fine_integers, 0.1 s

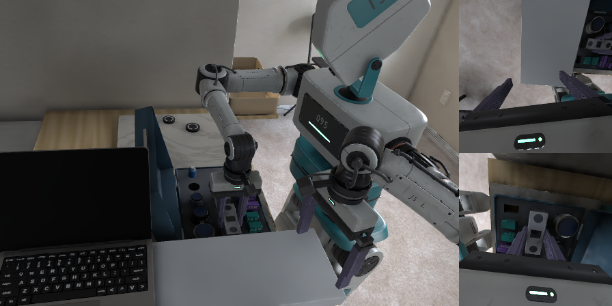R 401 29 952, 0 0 -100, 97 -22 0, 42. L 350 320 1147, 0 0 -100, 0 -100 0, 128. Base. Camera 770 664 1749, -38 -70 -61, -91 40 10
40054,2900,95236,-24527,-19544,2,4174,34990,31995,114689,31415,3,-2,12800,0,0,0

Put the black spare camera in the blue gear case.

40054,2901,94736,-24530,-19546,7,3174,34970,31991,114698,31416,2,1,12800,-1,11,2
